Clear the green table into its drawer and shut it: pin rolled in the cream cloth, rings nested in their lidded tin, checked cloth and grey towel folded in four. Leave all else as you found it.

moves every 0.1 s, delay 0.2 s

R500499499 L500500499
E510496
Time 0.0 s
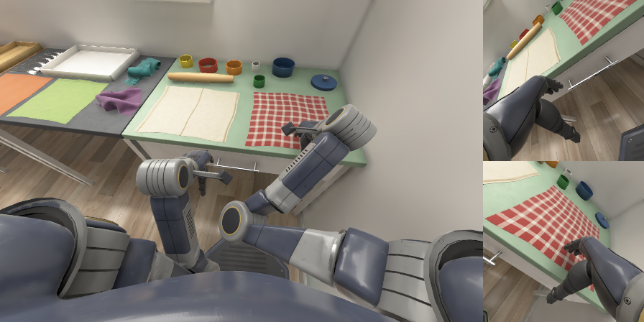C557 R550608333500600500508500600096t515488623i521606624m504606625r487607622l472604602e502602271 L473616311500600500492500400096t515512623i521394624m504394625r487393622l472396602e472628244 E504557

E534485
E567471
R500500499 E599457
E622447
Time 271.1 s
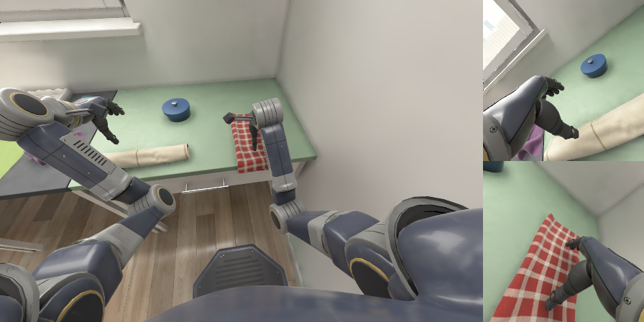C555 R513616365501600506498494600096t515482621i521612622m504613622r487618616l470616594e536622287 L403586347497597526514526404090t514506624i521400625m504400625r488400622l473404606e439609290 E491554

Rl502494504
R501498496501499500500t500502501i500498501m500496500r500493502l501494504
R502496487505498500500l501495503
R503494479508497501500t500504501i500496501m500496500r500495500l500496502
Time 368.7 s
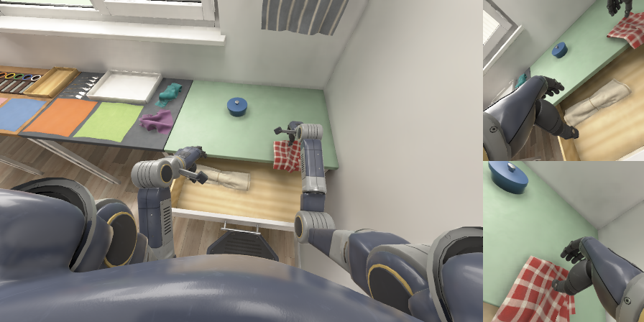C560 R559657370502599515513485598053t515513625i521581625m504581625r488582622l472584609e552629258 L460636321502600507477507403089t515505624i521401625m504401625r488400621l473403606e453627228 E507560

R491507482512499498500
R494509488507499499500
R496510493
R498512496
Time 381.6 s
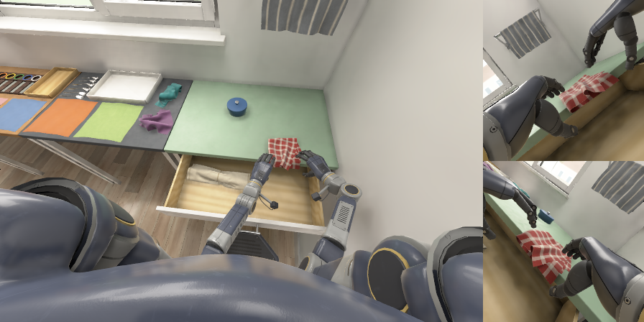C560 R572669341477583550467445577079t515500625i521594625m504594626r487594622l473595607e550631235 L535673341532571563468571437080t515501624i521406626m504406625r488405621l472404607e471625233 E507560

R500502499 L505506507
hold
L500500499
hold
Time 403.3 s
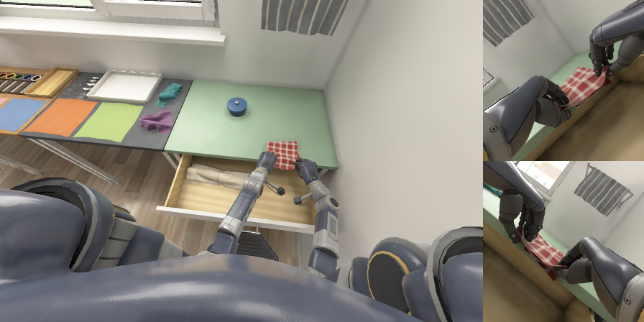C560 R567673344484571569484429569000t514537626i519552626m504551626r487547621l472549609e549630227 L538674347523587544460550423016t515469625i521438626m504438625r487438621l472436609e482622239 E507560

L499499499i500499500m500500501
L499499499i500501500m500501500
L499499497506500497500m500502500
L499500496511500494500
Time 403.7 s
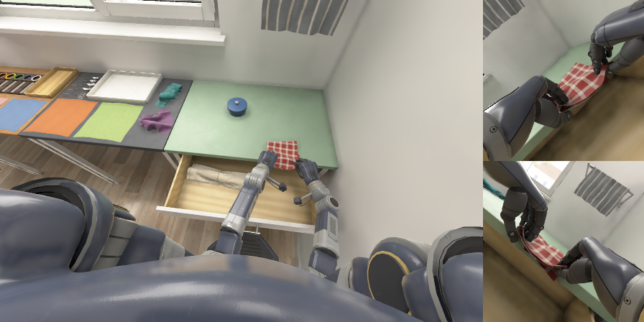C560 R567673343484571569484429569000t514537626i519552626m504551626r487547621l472549609e549630227 L538674347520590538458543420019t515469625i521435626m504435626r487436621l472434609e484621239 E507560

L499500496514500493500
L500499496514500493500
L500499495514500493500
L500500496514500493500
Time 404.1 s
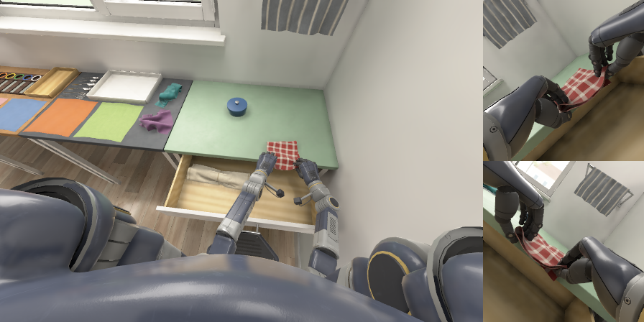C560 R567673343484571569484429569000t514537626i519552626m504551626r487547621l472549609e549630227 L538674346527581552463558428018t515469624i521436626m504437626r487436621l472434609e479623237 E507560

L500500496514500493500
L499500497513500493500t500499500i500501500m500501500r500504500l500504500
L499500497t501494498i500503499m500502499r500506500l500507500
L499500498500500500500t500497500i500504500m500503500r500502500l500503500
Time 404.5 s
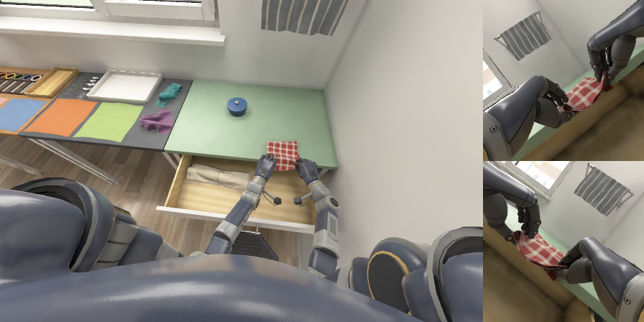C560 R567673344484571569484430569000t514537626i519552626m504551626r487547621l472549609e549630227 L539673345535564569471577443017t515469625i521437626m504437626r487437621l472435609e475625239 E507560

L500500498497500501500t500495499i500503499m500502499r500504500l501504500
L500500498497500501500t500500501i500502500m500503500r500501500l501500500
L499500499497500501500t500497499i500502499m500501499r500504500l500504500
L499501499497500502500t501491497i500505499m500503499r500503500
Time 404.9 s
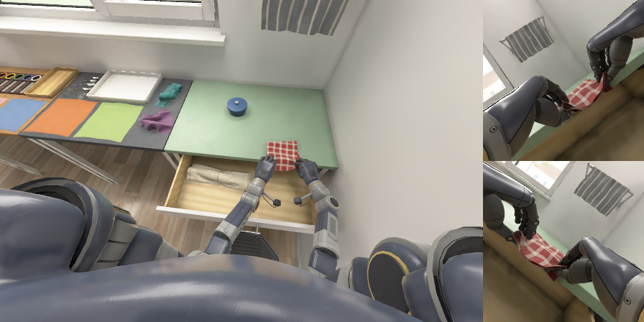C560 R567673343484571569484429569000t514537626i519552626m504551626r487547621l472549609e549630227 L538673345535565568470576442009t515464624i521441625m504440625r487442621l473440609e474625238 E507560

L499501499497500502500t502484494i500509497m500504498r500503500l500503500
L500500498498500501500m500504499
L499500498498500501500
L499500499497500502500t501489496i499506498r500501500l500501500
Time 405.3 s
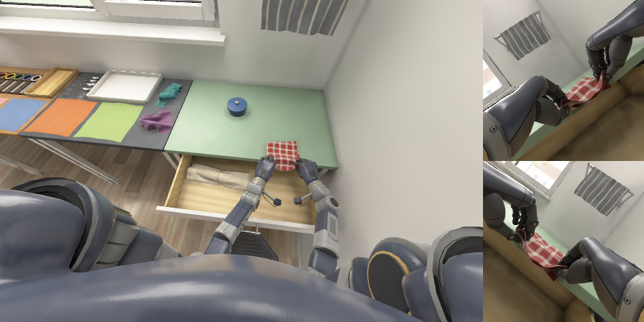C560 R567673343484571569484429569000t514537626i519552626m504551626r487547621l472549609e549630227 L538674344534568565469573439001t516459622i521444624m504442624r487445621l472443609e475625238 E507560

Li499507498m500503499
Lm500504499r500501500
Lt501488496r500501500l500501500
Lr500501500
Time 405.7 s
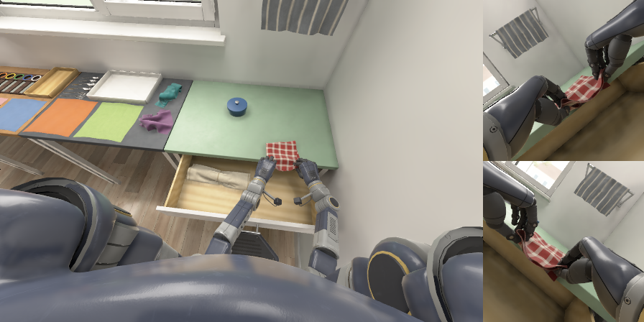C560 R567673343484571569484430569000t514537626i519552626m504551626r487547621l472549609e549630227 L538674344532571563467571437001t516459623i521444625m504443625r487447621l472445609e475625237 E507560

Lt501487495i499508497r500501500l500501500
Lm500505498r500501500l500501500
Lr500501500l500501500
Li500509497
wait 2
Lt501487495
L500498501498500501500l500501500
L500496504494500503500r500501500
L500494506490500504500
L500493506489500505500
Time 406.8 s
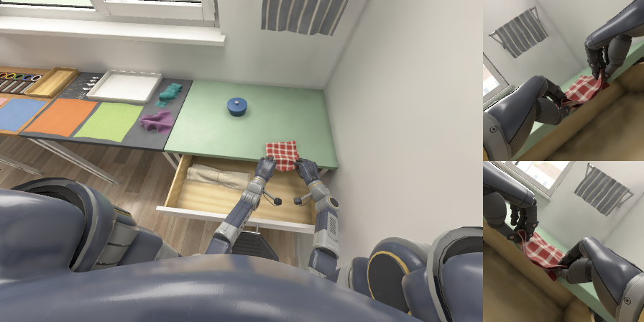C560 R567673343484571569484430569000t514537626i519552626m504551626r487547621l472549609e549630227 L538674345531573561467569436000t516459623i521444625m503443625r487448621l472446610e476624237 E507560

L500493506490500505500
L501493506490500505500
L501495507490500505500
L501497507489500506500
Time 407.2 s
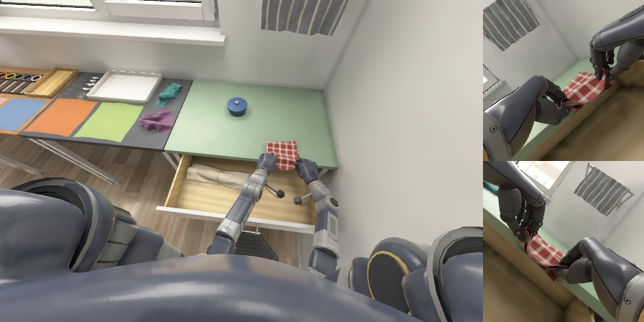C560 R567673344484571569484429569000t514537626i519552626m504551626r487547621l472549609e549630227 L539672347526583549462555426000t516459623i521444625m503444625r487449621l472447609e481623238 E507560

L500498507489500506500
L501498506489500506500
L501499506489500505500t501486495
L501499507489500505500
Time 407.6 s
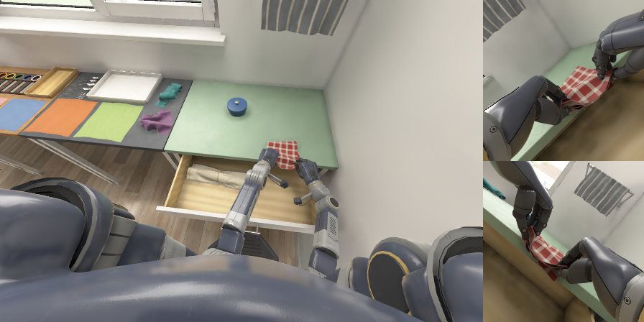C560 R567673344484571569484429569000t514537626i519552626m504551626r487547621l472549609e549630227 L539671349519591536458541419000t516459623i521444625m503444625r487449621l472447609e487620241 E507560

L501500507489500506500
L501499507489500506500i499509497
L501499506492500504500m501504499
L500500503496500502500i499510497
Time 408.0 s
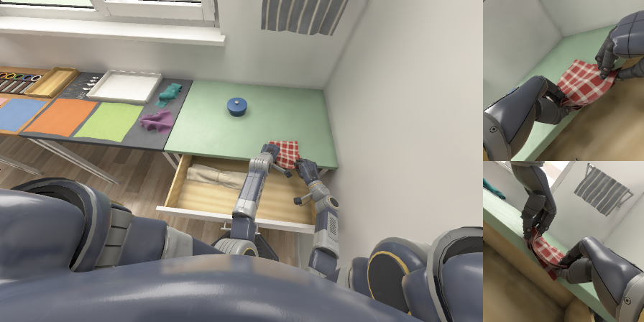C560 R567673343484571569484429569000t514537626i519552626m504551626r487547621l472549609e549630227 L539671352511597520455523413000t516458623i521444625m503445624r487449621l472447609e497614248 E507560

L499502500
Lt502486494m500504498r500501500l500501500
L498502499t502487495i500509497m500503499
Lt501494498i500505498m500501499r500498500l500498500
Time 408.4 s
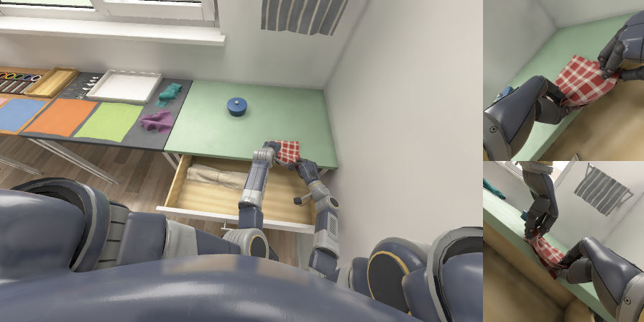C560 R567673343484571569484429569000t514537626i519552626m504551626r487547621l472549609e549630227 L540671353506599512454514412000t515459623i521444625m504445625r487449621l472447609e501610252 E507560

L498501498t500503501i500499500m500497501r500493500l500495500
L498501497501500500500t499506501i500497500m500496501r500492500l501494500
L498501497t500509501i500495500m500494501r500492500l500493500
L498500497501500499500t500508501i500494500m500496500l500494500
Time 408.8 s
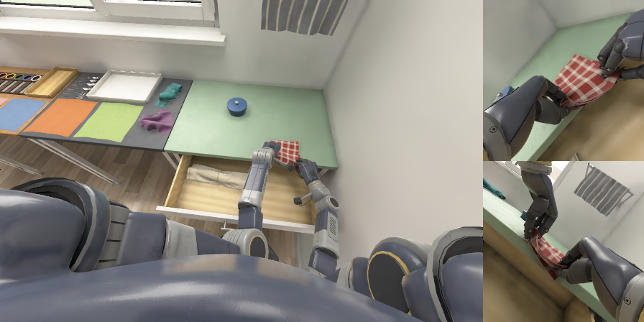C560 R567673343484571569484429569000t514537626i519552626m504551626r487547621l472549609e549630227 L539672353507599512455514412001t515460624i521444625m504444625r487445621l472444609e501610251 E507560

L498500497i500493500m500496500r500495500l500494500
L498500497t500502500i500496500
Lt500503500i500497500m500496500r500496500l500495500
L499500497501500500500
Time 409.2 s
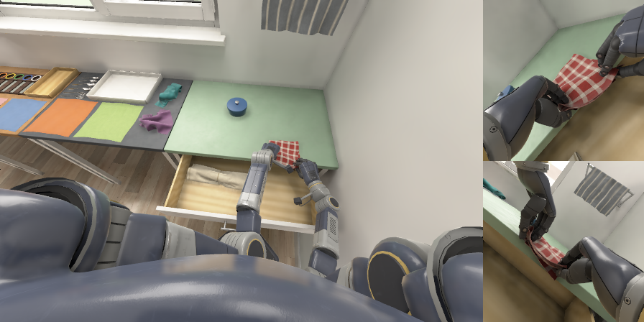C560 R567673343484571569484429569000t514537626i519552626m504551626r487547621l472549609e549630227 L539672352507599514455515412016t515469625i521437625m504438625r487438621l472436609e500611250 E507560

L498500497t500504500i500497500m500496500r500496500l500496500
L498500497m500497500
L498500497t500504500i500496500m500496500r500496500l500496500
L498500497501500499500
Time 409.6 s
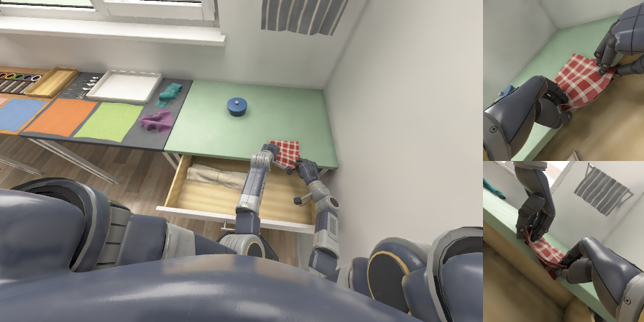C560 R567673343484571569484429569000t514537626i519552626m504551626r487547621l472549609e549630227 L538673351507599514455516412021t515471625i521434625m504435625r487434621l472432609e499612249 E507560

L498500497t500504500i500496500m500496500r500496500l500496500
L498499497
L498500497502500499500t500504500i500496500m500496500r500496500l500496500
L498503497507500497500i500498500
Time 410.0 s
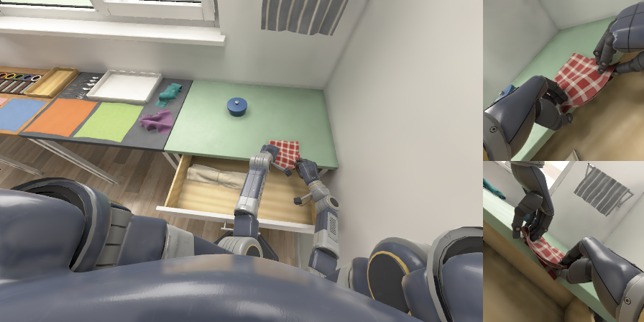C560 R567673343484571569484429569000t514537626i519552626m504551626r487547621l472549609e549630227 L538673350508598515455517412031t515476625i521430625m504430625r487429621l472427610e498613247 E507560

L498504497510500495500t500505500i500497500m500496500r500496500l500496500
L498503496510500494500
L498503496510500494500t500504500i500496500m500495500r500496500l500496500
L498504497510500495500m500497500
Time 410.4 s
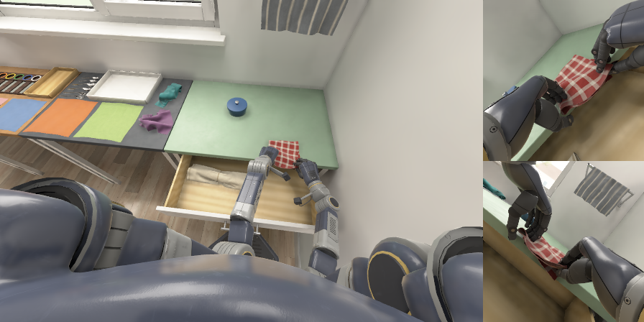C560 R567673343484571569484429569000t514537626i519552626m504551626r487547621l472549609e549630227 L537674349512596524456526414037t515479625i521427625m504427625r487426621l472424610e493616244 E507560

L498504497510500495500t500504500i500496500m500496500r500496500l500496500
L498504496511500495500
L498503496508500496500
hold
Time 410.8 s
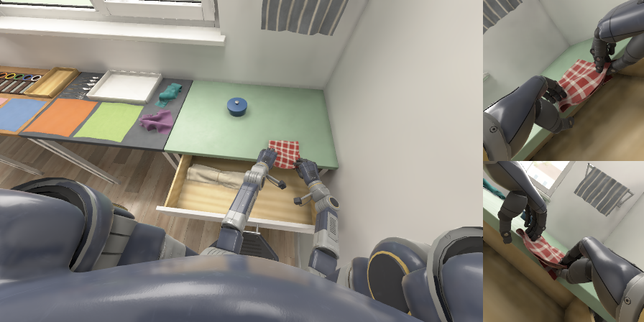C560 R567673343484571569484430569000t514537626i519552626m504551626r487547621l472549609e549630227 L537675349520591538459543420046t515483625i521423625m504422625r487422621l472420610e484621241 E507560

L499500500501500499500
hold
hold
hold
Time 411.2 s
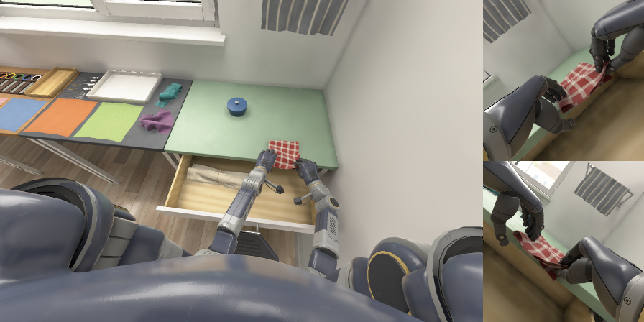C560 R567673343484571569484430569000t514537626i519552626m504551626r487547621l472549609e549630227 L537676348523586545460550423050t514486625i521421625m504421625r487420621l472418610e480623240 E507560

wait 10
L500499499505500498500i500499500
L501498498510500495500t501501500m500499500l501499500
L501499498512500494500
L501499499512500494500t501500500m501500500l500500499
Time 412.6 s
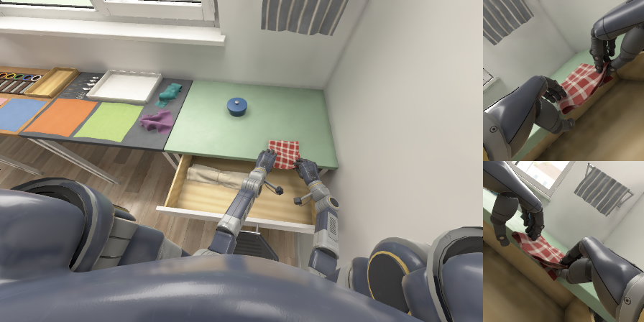C560 R567673343484571569484429569000t514537626i519552626m504551626r487547621l472549609e549630227 L537675349526582550462557427050t515486625i521420625m504420625r487420621l472418610e478624240 E507560

L502499501512500494500m500501500l500501500
L504500501511500494500t500499500m500500501r500503500l500502500
L503501501510500495500t500494499i500503500m500501500r500505500l500505500
L503501501510500495500t500497500m500503500r500503500l500503500
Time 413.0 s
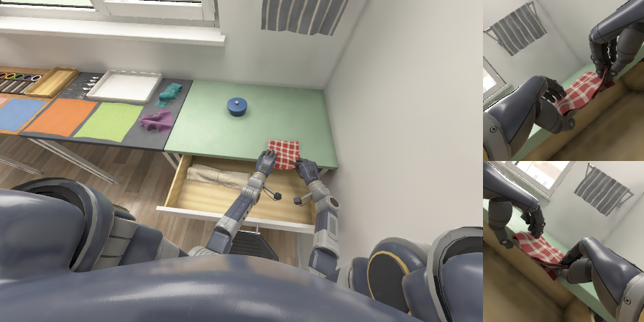C560 R567673343484571569484430569000t514537626i519552626m504551626r487547621l472549609e549630227 L539675349532571563467570437051t515486625i521420625m504421625r487420621l472418609e475625241 E507560

L502500500t500496499i500502500m500502499r500504500l500504500
L500499498502500499500t500492499i500504499m500504499r500504500l500504500
L499498497t499500500i500501500m500501500
L498498498t500496500i500503500m500502500
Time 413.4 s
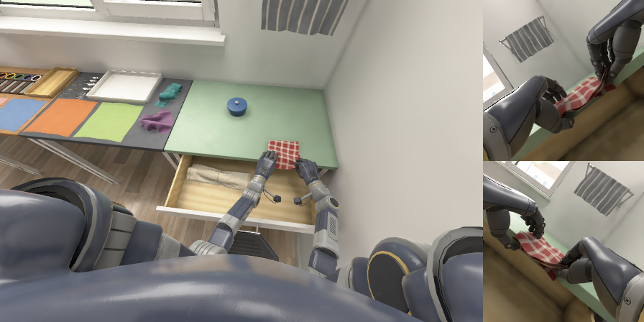C560 R567673343484571569484430569000t514537626i519552626m504551626r487547621l472549609e549630227 L540675350536562570471578445044t516481624i521423625m504423625r487425621l472423609e476626245 E507560

L499498498t500500501i500502501m500502501r500501500l500501500
L499499498t500497500i500504500m500504500r500503500l500503500
L499499498t500497500i500504500m500505500
L498498498t500496500i500505500m500505500r500504500l500504500
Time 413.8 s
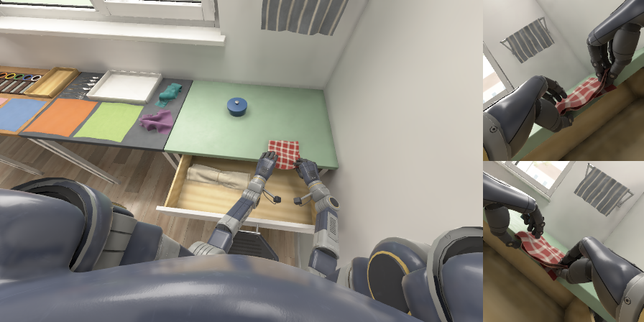C560 R567673343484571569484430569000t514537626i519552626m504551626r487547621l472549609e549630227 L540674349536562570471579445037t515478624i521426625m504425625r487428621l472426609e476626244 E507560

L499498497i500504500m500505500
L499498497t500497500i500504500m500505500r500504500l500505500
Lt499497500i500505500m500505500
L499499498t500496500i500502500m500501500r500505500l500504500
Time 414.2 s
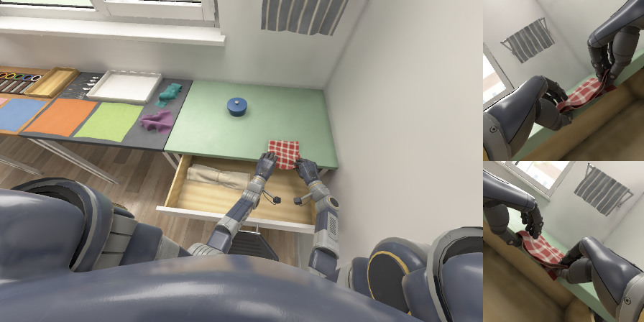C560 R567673343484571569484430569000t514537626i519552626m504551626r487547621l472549609e549630227 L539674348536562570471579445026t516474624i521432625m504432625r487433621l472431609e475626243 E507560

L499499498499500500500t501489498i500505499m500502499r500504500l500504500
L498499497497500501500t502482495i500509498m500505499r500505500l500504500
L498499497496500502500t501484495i500509498m500505499
L499499497496500502500t500489496i499507498m500505499r500503500l500503500
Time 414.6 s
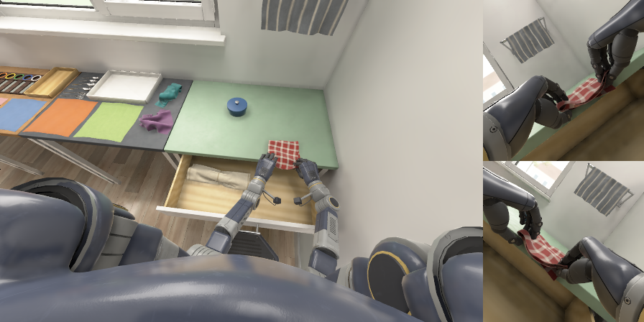C560 R567673343484571569484430569000t514537626i519552626m504551626r487547621l472549609e549630227 L539674348535563569471578444015t516466623i521437625m504435625r487437621l472436609e474626242 E507560

L499500498497500502500i499506498m500504499r500503500l500503500
L499500498497500502500t500493498r500503500
L499500498496500502500l501502500
L499499498496500501500i500507498m500503499r500502500
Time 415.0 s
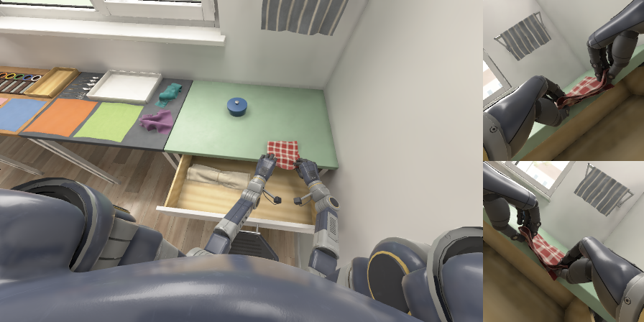C560 R567673343484571569484430569000t514537626i519552626m504551626r487547621l472549609e549630227 L539674347533568566469574440002t516458621i520441624m504440624r487441622l472439609e474626240 E507560

Lt500492497l500502500
hold
Li500508498r500501500
Lm500503499
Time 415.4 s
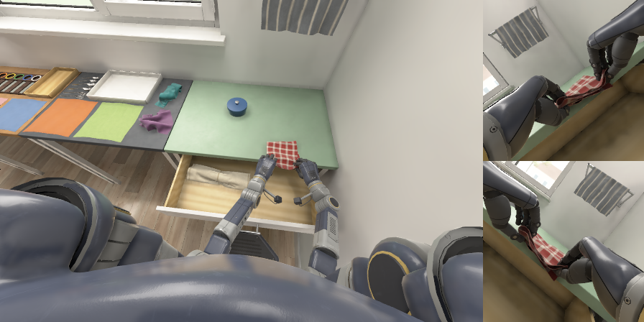C560 R567673343484571569484430569000t514537626i519552626m504551626r487547621l472549609e549630227 L539674346532571563468571437002t516458622i521441624m504441624r487444622l472442609e474625239 E507560

Lt500491497r500501500
Lr500502500l500501500
Li500508497m500503499
Lt500490496m500504499l500502500
hold
Li499509497
Lr500501500
R499499500 L499499500
R499494501498500500500 L499494501498500501500t500489496
R499489502497500500500 L499488503497500501500
R500486502497500500500 L500485503497500500500
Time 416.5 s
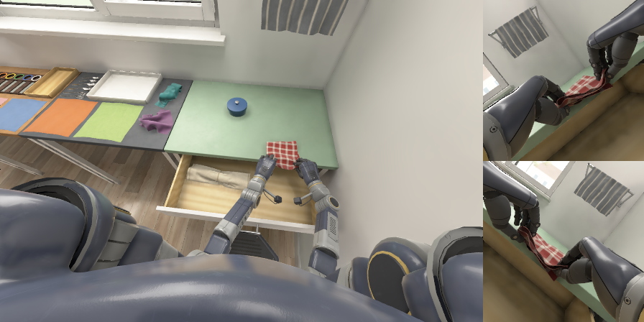C560 R567673344484571568484430570000t514537626i519552626m504551626r487547621l472549609e549630227 L538674346532571562467570437001t517458622i521442625m504443624r487445622l472444609e474625239 E507560

R500485502496500501500 L500485503496500500500m501504499r500501500
R500485502496500501500 L499485503496500500500
R500485502497500500500 L499485503497500501500
R499486503497500500500 L499486503497500501500i500510497l501501500
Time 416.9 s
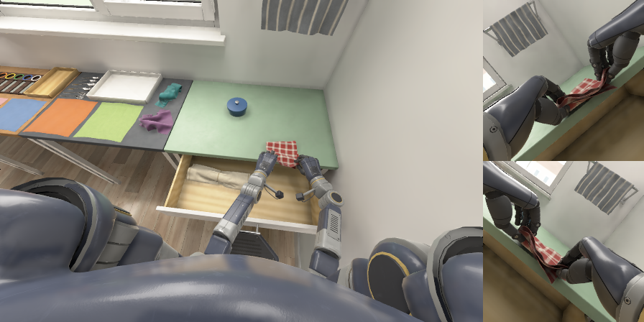C560 R567668344484575564485434573000t514537626i519552626m504551626r487547621l472549609e549630226 L539668348532575558467566433001t517458622i521441625m504443625r487446622l472444609e475625237 E507560

R499487503496500501500 L500486504496500500500
R500487504496500501500 L500487505496500500500
R500487505497500500500 L500487506497500500500t500488495m500504498r500501500
R500487506497500500500 L500487506497500500500
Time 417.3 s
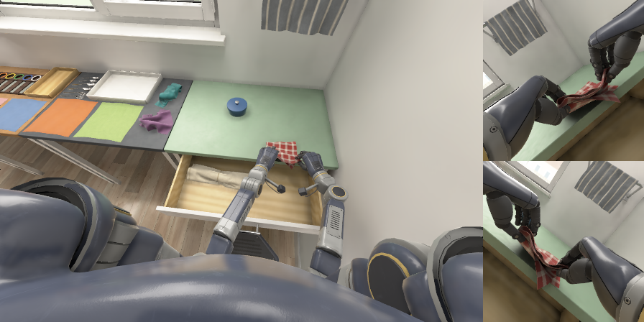C560 R567662346483579559486438577000t514537626i519552626m504551626r487547621l472549609e550630228 L539662350531579553466561429001t517458622i521442625m504443625r487447622l473445609e477624237 E507560

R500488505497500500500 L499487505497500500500
R500492503498500500500 L499492502498500500500
L499497500
hold
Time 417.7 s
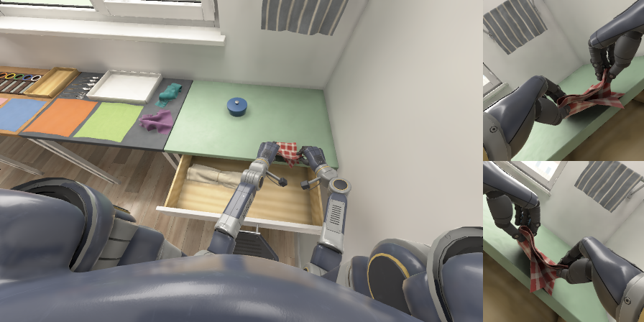C560 R568657348483581556486441580000t514537626i519552626m504551626r487547621l472549609e550630230 L539657352531581550466558426001t517458622i521442625m504443625r487447622l473445609e479624238 E507560

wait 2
R499506496502501500500 L499506496502500500500
R499512494504501499500 L499512494504500500500
R498514492505500499500 L498514493505500499500
R498513493505500499500 L498514493505500499500
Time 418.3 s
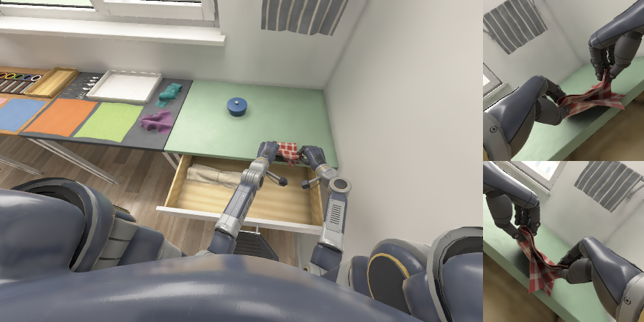C560 R567659347483580558486440579000t514537626i519552626m504551626r487547621l472549609e550630228 L539659351531580551466559427001t517458622i521442625m504443625r487447622l473445609e478624238 E507560

R498514494504500500500 L499514494504500499500
R498513495504500500500 L499513495504500500500
R498512496504500499500 L499512496504500500500
R499511496503500499500 L499511496503500500500
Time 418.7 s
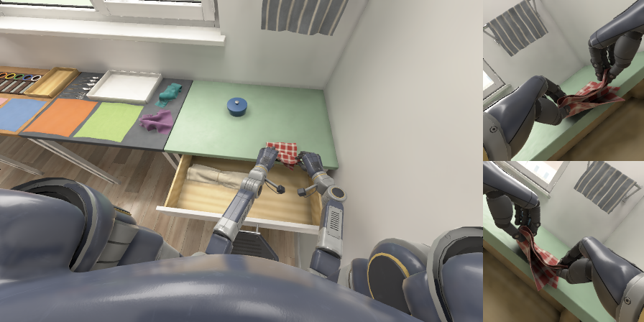C560 R567664346484577562486436575000t514537626i519552626m504551626r487547621l472549609e549630227 L539664349532577556467564431001t517458622i522442625m504443625r487447622l473445609e476625238 E507560

R499511496503500500500 L499511496503500499500
R499511496503500500500 L499511496503500499500
R499511497503500499500 L499511497503500500500
R499510497503500499500 L499511497503500500500
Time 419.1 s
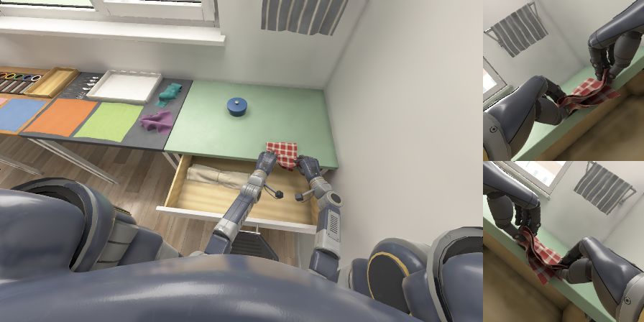C560 R567670344484573566485432572000t514537626i519552626m504551626r487547621l472549609e549630226 L539670348532573560467568434000t517458622i522442625m504443625r487447622l473445609e475625238 E507560

R499506498 L499507498
hold
L499500499
hold
